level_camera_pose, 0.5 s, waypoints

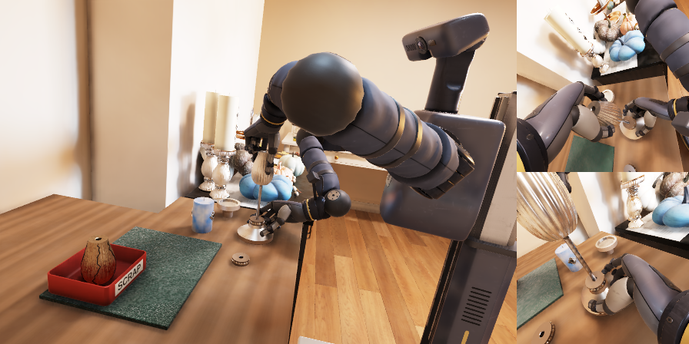R 41 369 798, -73 56 -38, -46 0 89, 41, tips 18 8 125, 17 85 126, 6 44 67, -10 41 60, -22 40 54. L 35 195 794, 0 100 0, 34 0 -94, 47, tips 15 -15 124, 24 -77 125, 6 -77 125, -10 -43 56, -22 -42 51. Camera 397, 3 26 97, 99 -11 0
R510592449427556462454500589041t500500500i500500500m500500500r500500500l500500500 L509549449500600500534500406047t500500500i500500500m500500500r500500500l500500500

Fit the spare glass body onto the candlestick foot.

R510594450427557462454500589026t496506500i498494500 L509559449501600500534500406032t501481497i499510499m500510498
